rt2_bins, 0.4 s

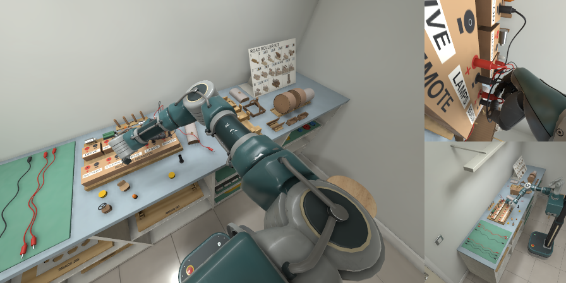R 628 -127 884, -3 -84 -55, 100 -4 0, 0, tips 17 34 105, 20 50 106, 7 44 73, -10 40 65, -21 39 59. Base. Head -36 52. Camera 116 -46 1397, 50 -36 -79, -58 -81 0

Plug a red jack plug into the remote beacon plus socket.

0 128 128 128 128 128 128 255 129 136 124 129 121 123 128 128 126 128 127 125 129 129 126 128 128 128 128 128
